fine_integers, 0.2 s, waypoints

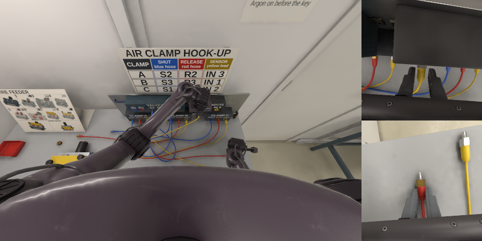R 301 -335 15, -2 -31 -95, -100 6 0, 12. L 519 -111 178, 28 -9 -96, 0 -100 10, 22. Base. Head 0 60. Camera 121 -2 778, 50 0 -87, 0 -100 0
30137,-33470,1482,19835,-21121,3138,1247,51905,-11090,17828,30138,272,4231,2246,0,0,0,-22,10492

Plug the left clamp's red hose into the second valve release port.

30152,-33425,2880,20007,-21052,3232,0,51511,-10495,18800,29915,543,4694,2246,9,3,-1,-43,10463
